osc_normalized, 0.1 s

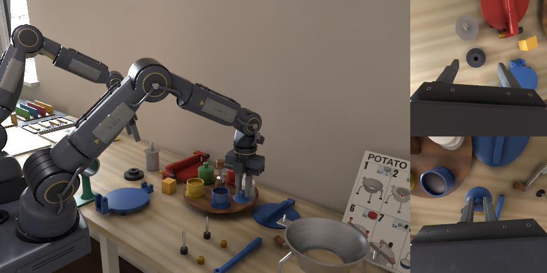R 534 -444 134, 0 0 -100, 18 -98 0, 18. L 547 97 182, 24 -9 -97, -34 -94 0, 80. Base. Camera -332 -1048 687, 71 62 -34, 66 -75 1

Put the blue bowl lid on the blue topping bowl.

[0.023, 0.119, 0.058, 0.001, 0.013, -0.120, 0.81, 0.000, 0.000, 0.000, 0.000, 0.000, 0.000, -0.45, 0.000, 0.000, 0.000]
